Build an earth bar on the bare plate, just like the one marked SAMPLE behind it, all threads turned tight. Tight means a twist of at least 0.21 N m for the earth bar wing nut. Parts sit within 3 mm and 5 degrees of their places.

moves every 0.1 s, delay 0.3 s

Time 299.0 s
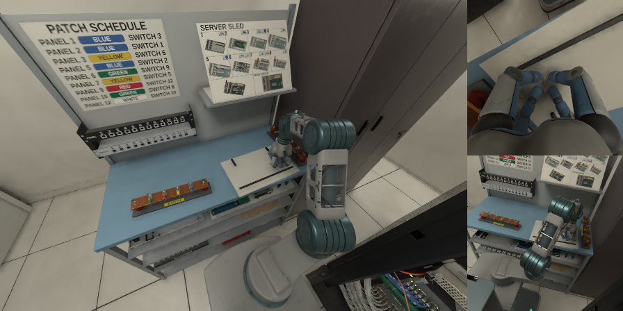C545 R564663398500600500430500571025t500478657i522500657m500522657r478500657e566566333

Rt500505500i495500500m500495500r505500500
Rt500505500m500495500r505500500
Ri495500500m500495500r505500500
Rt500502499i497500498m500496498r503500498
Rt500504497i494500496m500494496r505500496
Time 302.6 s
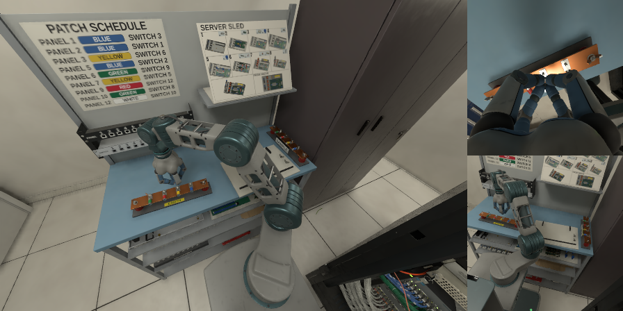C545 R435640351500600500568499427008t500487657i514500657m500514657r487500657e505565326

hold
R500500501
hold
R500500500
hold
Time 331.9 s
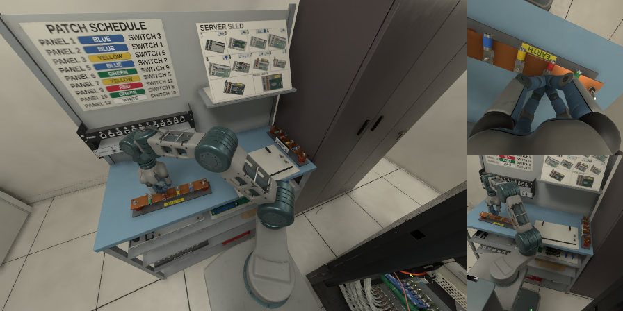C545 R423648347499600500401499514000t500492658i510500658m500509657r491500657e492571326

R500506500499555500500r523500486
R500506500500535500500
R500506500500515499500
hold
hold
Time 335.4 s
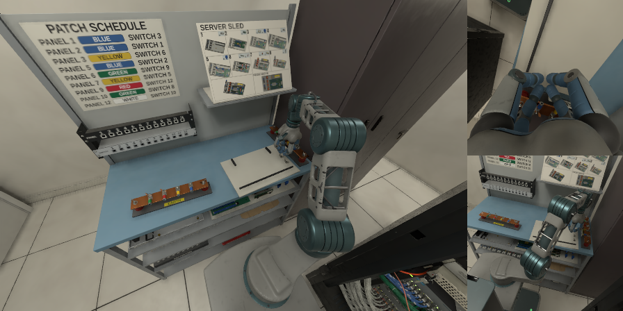C545 R575641402499600499495501600013t500483657i516500657m500516657r484500657e571565332

hold
hold
hold
hold
hold
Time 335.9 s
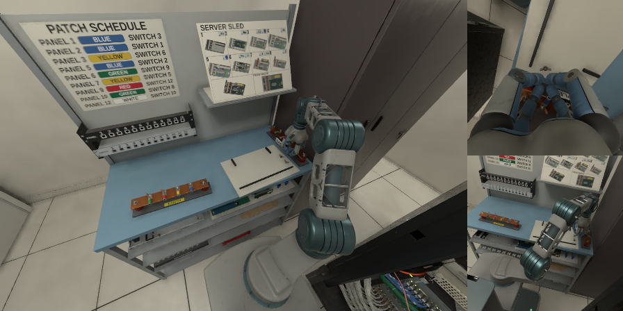C545 R580645404500600500495500600014t500483657i516500657m500516657r484500657e572566333

R499504500500502500500t500495500i506500500m500506500r494500500
R499508500500504500500
R499511500500505500500t500495500
R500510500500505500500
R500508500500504500500
R500506500500503500500
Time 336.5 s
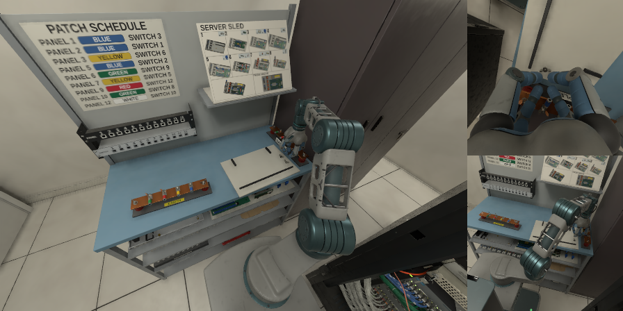C545 R579647404500600500499500600022t500479657i521500657m500520657r480500657e571566333

hold
R499501500
hold
hold
R500502500
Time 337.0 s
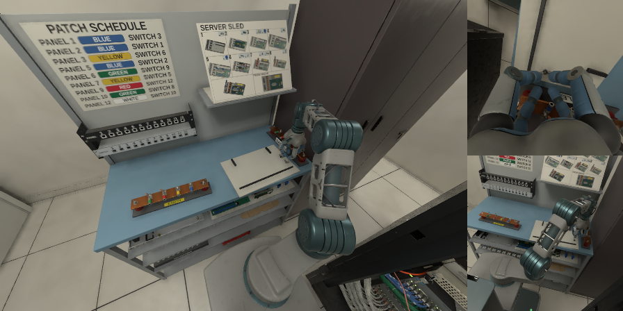C545 R579651404500600500504500600025t500478657i522500657m500522657r478500657e572567334

R500506500
R500515500
R500522500
R500521500
R500517500
R500512500
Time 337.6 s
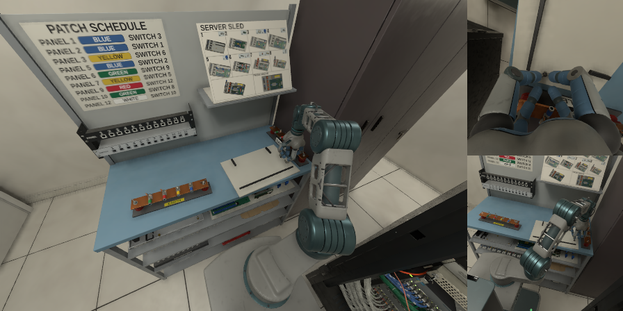C545 R579655404500600500504500600025t500478657i522500657m500522657r478500657e572568335

R500509500
R500506500
hold
R500501500
hold
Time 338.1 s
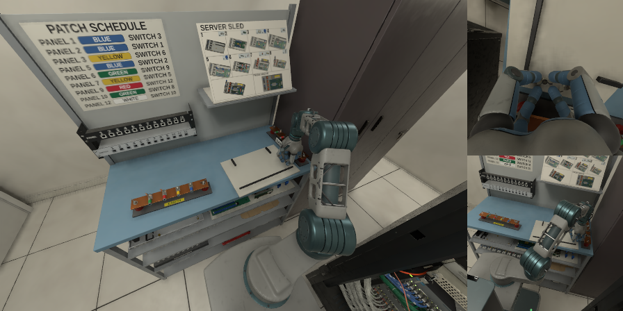C545 R579663404500600500504500600025t500478657i522500657m500522657r478500657e572570337

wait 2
Rt500505500i495500500m500496500r504500500
hold
Rm500496500
Rt500505500i495500500m500496500r504500500
Rt500505500i495500500m500496500r504500500
Rt500505500i495500500m500496500
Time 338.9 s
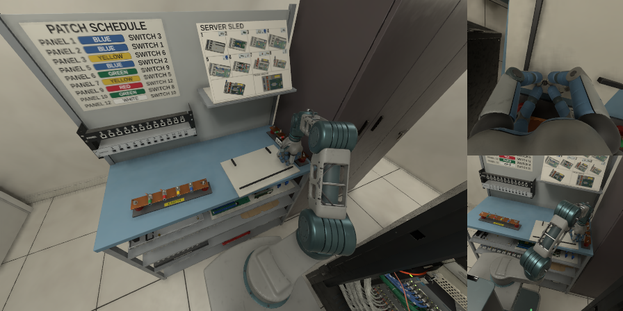C545 R579663404500600500504500600019t500481657i519500657m500520657r480500657e572570337

Rt500505500i495500500m500495500r504500500
Rt500500499i495500500m500498500r499500500
Rt500502498i496500498m500496498r503500498
Rt500504497i495500496m500495496r505500497
Ri496500497m500495497
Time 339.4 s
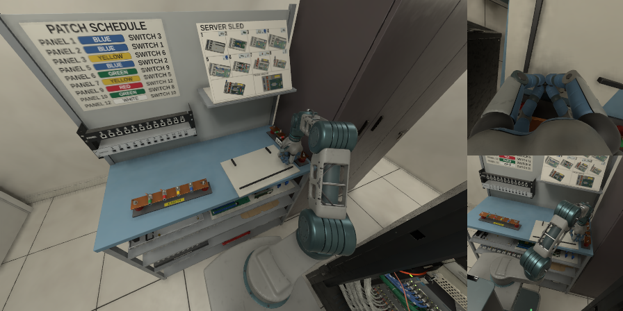C545 R579663404500600500504500600009t500487658i514500658m500515658r485500657e572570337

Rt500503499
hold
hold
R499497500
R499491500
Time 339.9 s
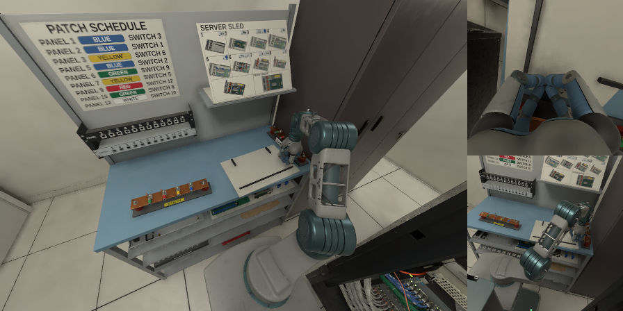C545 R579663404500600500504500600008t500488657i513500657m500514657r485500657e572570337

R499475500
R496461498500497500500
R480454492500481500500
R462457486500464500500
R446471481499453500500e482487478
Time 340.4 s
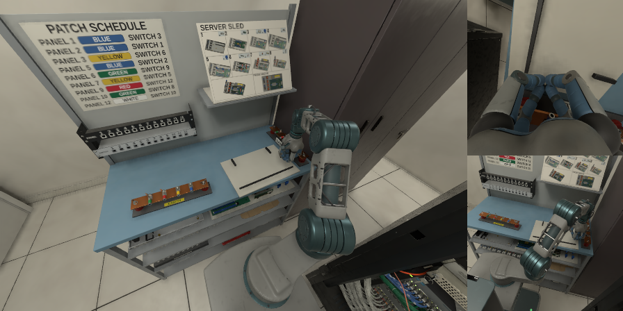C545 R579656404500600500504500600008t500488657i513500657m500514657r485500657e571569336

R438486478499449500500e481491480
R435496476499447500500e480492483
R434499476499446500500e480493486
R434501476499445500500
R434501476500444501500
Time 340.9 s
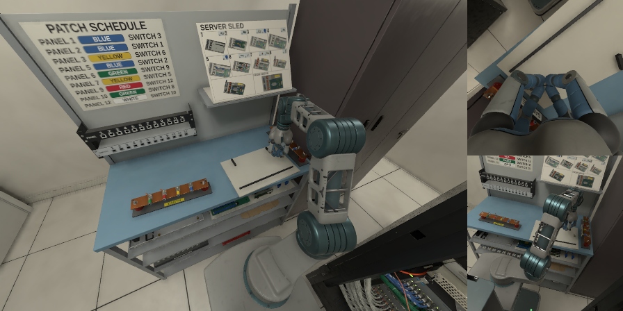C545 R554640395500600500436500577008t500488657i513500657m500514657r485500657e564561325

R434500476500443501500
R435499477499442500500
R435500477499442500500
R434500476500442500500
R434500476500443501500
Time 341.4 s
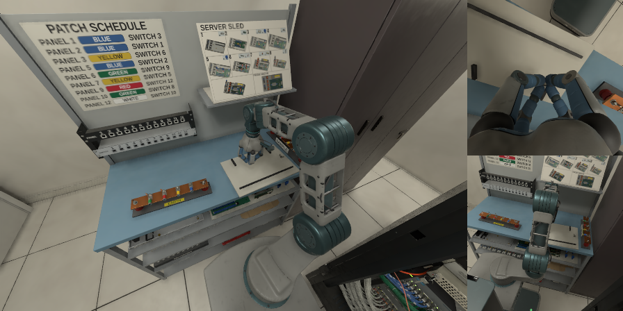C545 R519640382500600501401500483008t500488657i513500657m500514657r485500657e553558320

R435500476499444501500i495500497e470507505
R435500477499444500500
R435500476500445500500
R434500477500447501500
R435500477500449501500
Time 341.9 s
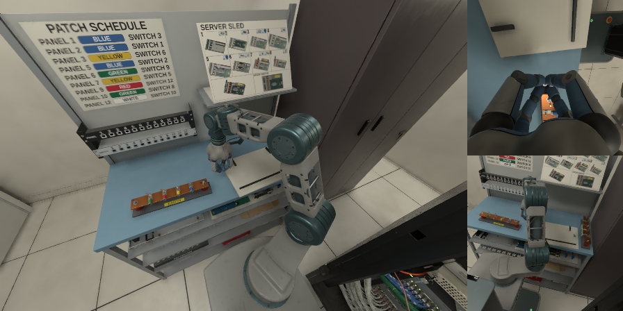C545 R484640369500600500466500406008t500488657i513500657m500514657r485500657e538558322

R436500477500451501500
R438501477500456501500
R451502482500473501500e464513503
R468503488500490501500e475511502
R485502494
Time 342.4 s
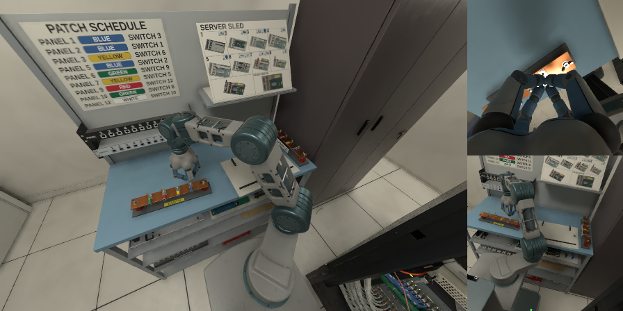C545 R449640356501600500557499418008t500488657i513500657m500514657r485500657e516563326

hold
hold
hold
hold
hold
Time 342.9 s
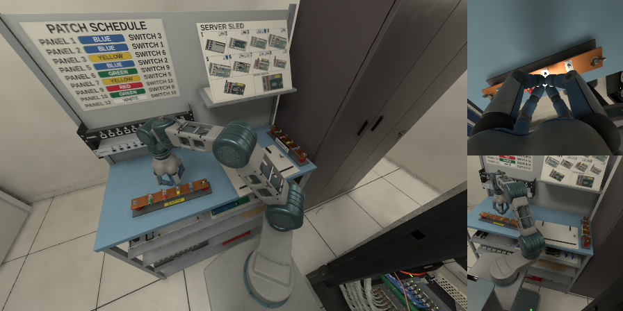C545 R437641352500600500570500428008t500488657i513500657m500514657r485500657e504567326

hold
R500509501500491500500
R500517501500484500500
R501516501500488500500
R501509501501495500500
R500505500
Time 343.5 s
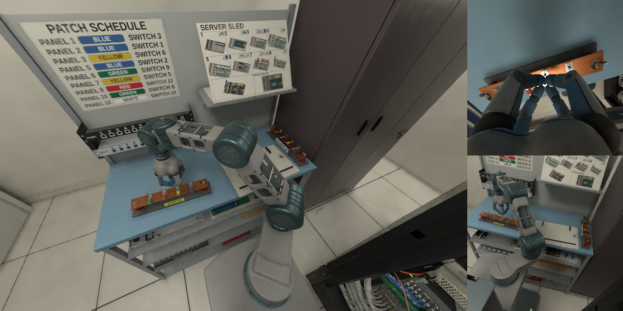C545 R437644352500600500576500434008t500488657i513500657m500514657r485500657e504567326

R500504500500500500500
R500503500
R500503500
hold
hold
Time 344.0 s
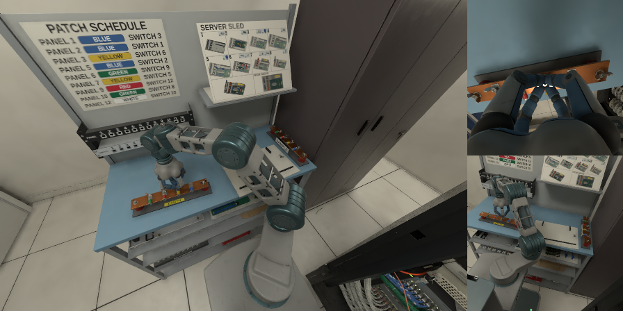C545 R438648352500600500580500441008t500488657i513500657m500514657r485500657e503568327

hold
Rt500502500i497500499r503500499
Rt500501500i499500500m500499500r501500500
Rt500499500i501500500m500501500r499500500
Rt500497500i503500500m500503500r497500500
Rt500495500i504500500m500504500r496500500
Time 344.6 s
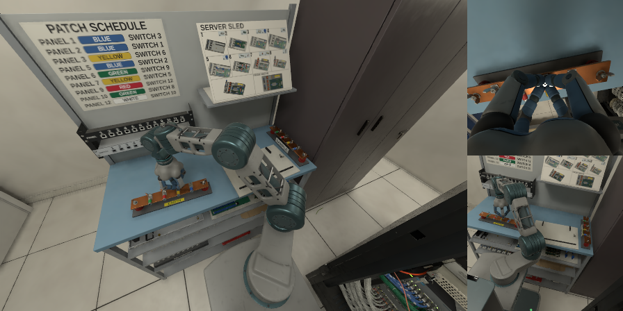C545 R438649352500600500580500440008t500488657i513500657m500514657r485500657e503569327

Rt500496500i504500500
Rt500497500m500502500
Rt500498500i502500500r499500500
Ri502500500
R500497499t500499500m500501500
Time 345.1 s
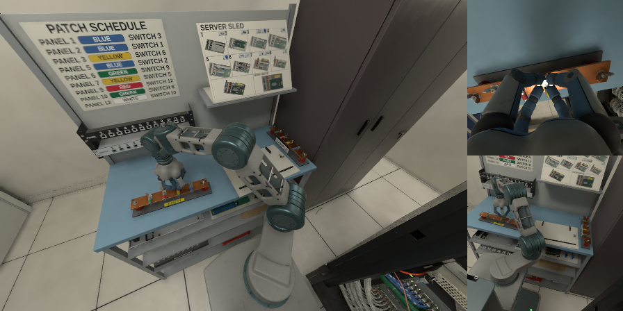C545 R437649352500600500580500440016t500483657i516500657m500518657r482500657e503569327

R500496499500504500500t500499500
R500497499500525500500
R500499500500547500500
R500500500500557500500e501501500
R500500500500559500500
R501499500500560500500
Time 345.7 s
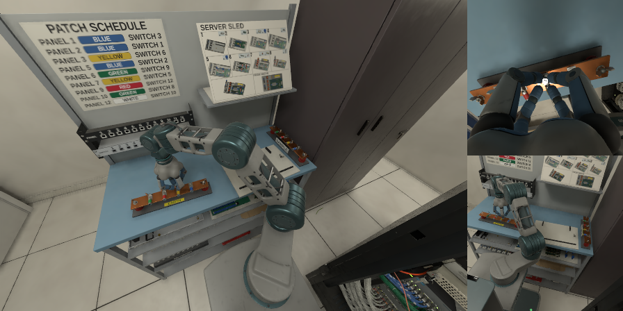C545 R437648352500600500571500429020t500481657i519500657m500519657r481500657e503568326

R500500500500560500500
R500500500500560500500e500502501
R500500500500560500500r501500500
R500500501500560500500
R500500500499560500500
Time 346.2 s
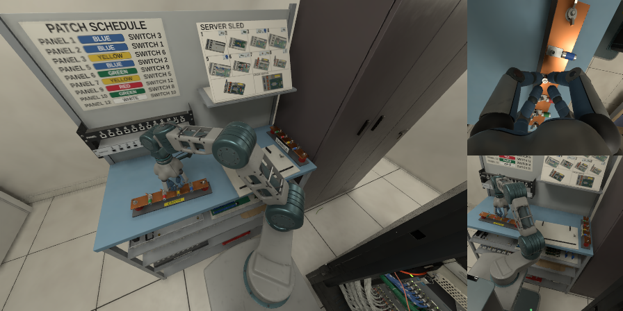C545 R438647352500600500471500404020t500481657i520500657m500519657r480500657e504567326

R500500500499560500500r501500500
R500500500500560500500i499500500e500502501
R500500500500560500500
R501500500500560500500r501500500
R500501500500560500500
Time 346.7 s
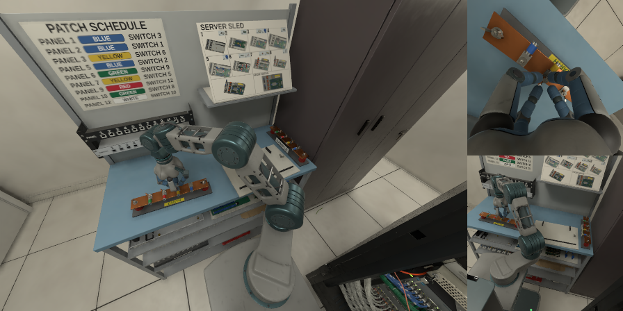C545 R437647352500600500402500483020t500481657i520500658m500519657r480500658e503567326

R500500500500560500500e501502501
R500500500500560500500
R501500500500560500500i498500499
R500500500500560500500r502500499
R500500500500560500500e501501501
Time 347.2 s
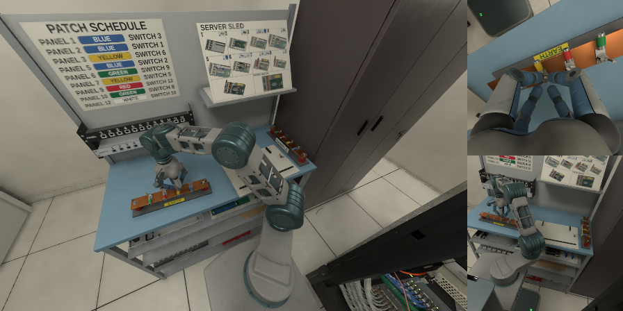C545 R438647352500600500440500580020t500481657i520500658m500519657r480500658e504568326

R500500500500560501500
R500500500500560501500
R500500500500560500500
R500500501500560500500i497500499e500502501
R500500501500560500500
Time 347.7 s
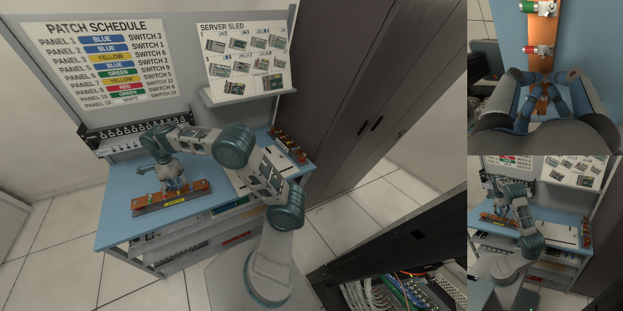C545 R437648352500600500545500590020t500481657i520500658m500519657r480500658e503568326

R501499500500553500500
R500494500500518500500
R500489500500479500500
R500491500500454500500i499500500r501500500
R500497500500443500500i501500500r499500500e501502500
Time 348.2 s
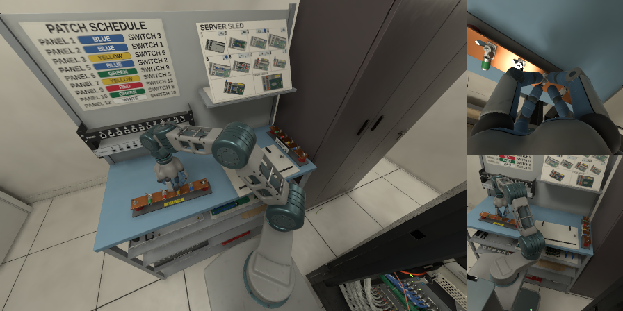C545 R438647352500600500600500501020t500481657i519500657m500519657r480500658e504567326

R500500500500440500500
R501500499500439500500
R500500500500439500500
R500501500500439500500
R500500500500439500500
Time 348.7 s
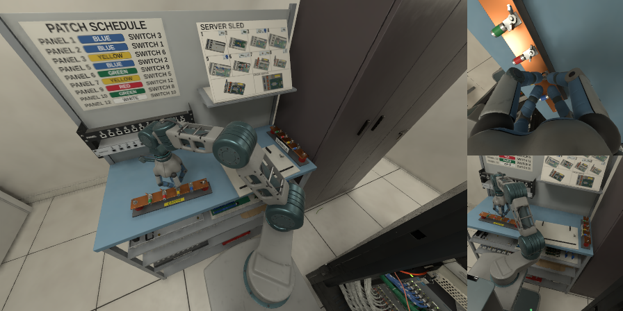C545 R438644352500600500570500571020t500481657i518500657m500519657r481500657e504567326

R500500500500439500500
R499500500500439500500e501504500
R500500500500439500500
R500499500500439500500
R500500500500439500500
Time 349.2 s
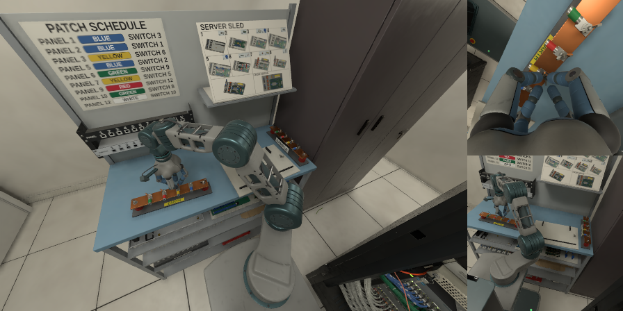C545 R438644352500600500466500594020t500481657i519500657m500519657r481500657e504566326

R500500500500439500500
R500500500500439500500
R500500500500439500500
R500500500500440500500e501503500
R500500500501440500500
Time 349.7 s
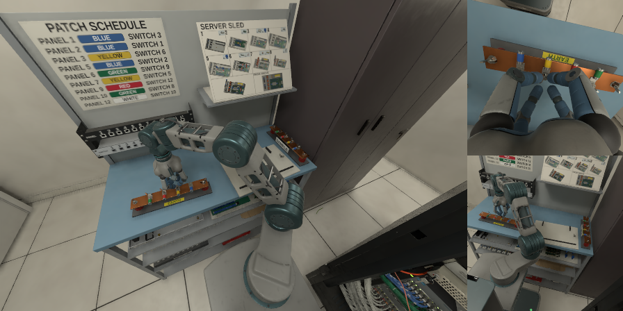C545 R438644352500600500400500510020t500481657i519500657m500519657r481500657e504566326

R500500500501439500500
R500500499500439500500
R500501500500442500500
R500506500500457500500e500504501
R500510500500478500500
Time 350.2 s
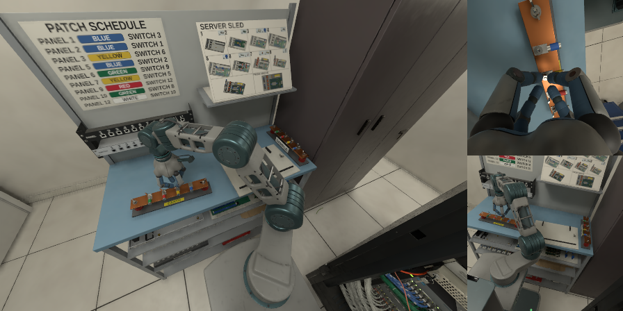C545 R437644352500600500448500415020t500481657i519500657m500519657r481500657e504567326

R501509500500513500500
R500504500500543500500
R500501500500558500500
R500500500500561500500e501501500
R500500500500561500500
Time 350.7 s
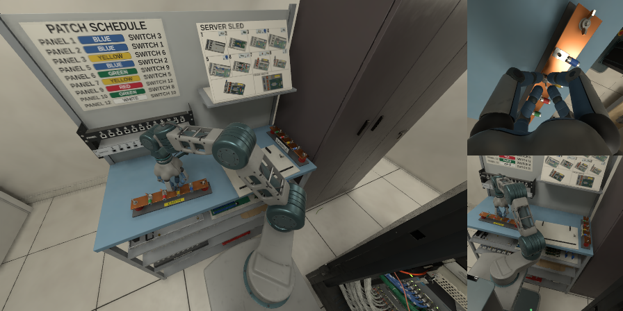C545 R438647352500600500498500400020t500481657i519500657m500520657r481500657e504568327

R500500500500561500500
R500501500500561500500
R500501500500561500500e500502501
R500500501500561500500
R500500501500561500500
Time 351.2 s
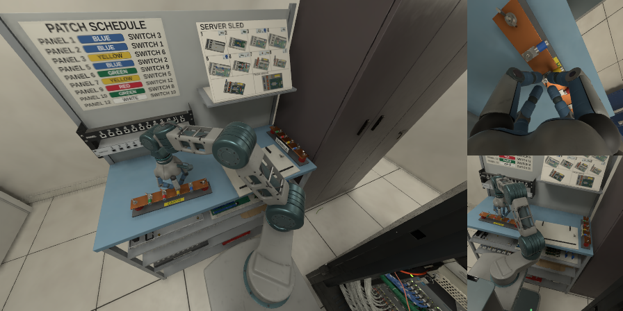C545 R438647352500600500406500467020t500480657i519500657m500520657r481500657e504567326

R500501500499561500500
R500500500499561500500
R500500501500561500500e501503501
R500501500500561500500
R501500500500561500500t500501500
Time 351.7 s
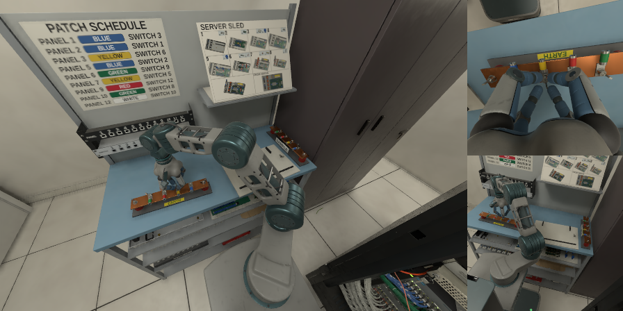C545 R438647352500600500429500570021t500480657i519500657m500520657r481500657e503567327

R500500500500561500500
R500500500500561500500m500499500
R500500500500561500500m500499501
R500501500500561500500
R500501500500561500500
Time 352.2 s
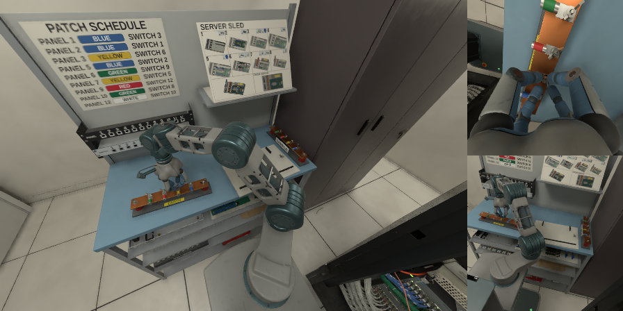C545 R438647352500600500522500598021t500480658i519500657m500520657r481500657e504568326

R500500500500561500500
R500500500500554500500t500502499m500499499
R500495500500519500500
R500490500500483500500m500498499
R500492500500478500500m500499499
